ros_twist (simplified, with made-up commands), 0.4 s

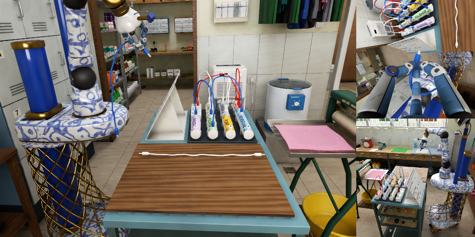R 377 -157 1272, 21 62 -76, -66 -48 -58, 0, tips 0 -8 148, 5 3 147, -8 7 148. Base. Camera 582 -1065 1345, -8 93 -37, 100 7 -4

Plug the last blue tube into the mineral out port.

twist: {linear: {x: -0.005, y: -0.001, z: 0.004}, angular: {x: 0.02, y: 0.00, z: -0.03}}
gripper: {position: 0.000}
thumb: {thumb_x: 0.000, thumb_y: 0.000, thumb_z: 0.000}
index: {index_x: 0.000, index_y: 0.000, index_z: 0.000}
middle: {middle_x: 0.000, middle_y: 0.000, middle_z: 0.000}
cmd_vel: {linear: {x: 0.000, y: 0.000}, angular: {z: 0.000}}
